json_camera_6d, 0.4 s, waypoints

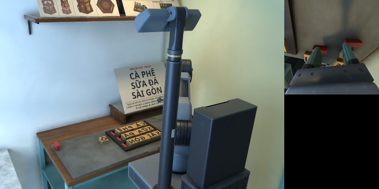R 189 146 1661, -3 94 35, 42 -31 86, 60. Base. Camera 790, 4 -94 -35
{"arm": {"position": [0.189, 0.146, 1.661], "rotation": [-0.909, -0.174, 0.378, 0.415, -0.306, 0.857], "gripper": 0.060}, "base": [0.000, 0.000, 0.000]}

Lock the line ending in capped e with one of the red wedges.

{"arm": {"position": [0.239, 0.135, 1.708], "rotation": [-0.802, -0.236, 0.549, 0.597, -0.267, 0.757], "gripper": 0.060}, "base": [0.000, 0.000, 0.000]}
